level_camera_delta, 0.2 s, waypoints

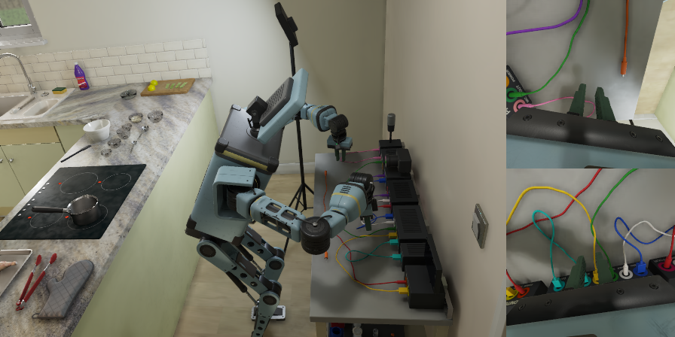R 302 1146 1315, 13 99 -2, 14 0 99, 20. L 284 1155 1839, 5 99 11, -89 0 45, 19. Base. Camera 1239, -7 53 84, 99 13 0

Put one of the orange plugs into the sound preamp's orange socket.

R500500500500500499500 L427509483502457499500 B500500500
